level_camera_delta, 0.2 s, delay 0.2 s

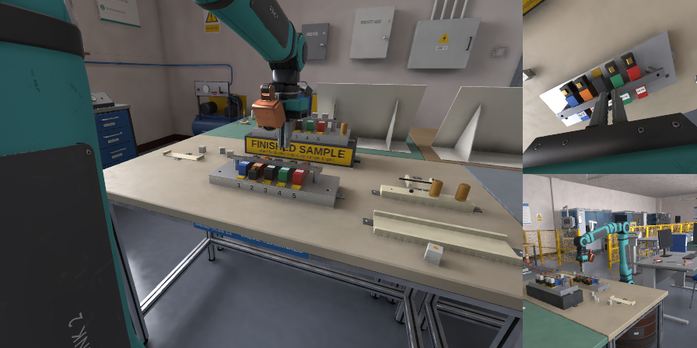R 64 181 646, 1 100 0, 82 0 -58, 9. Base. Camera 1107, 0 39 92, 100 -1 0

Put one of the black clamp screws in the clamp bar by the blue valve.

R391502528500478501491 B500500500
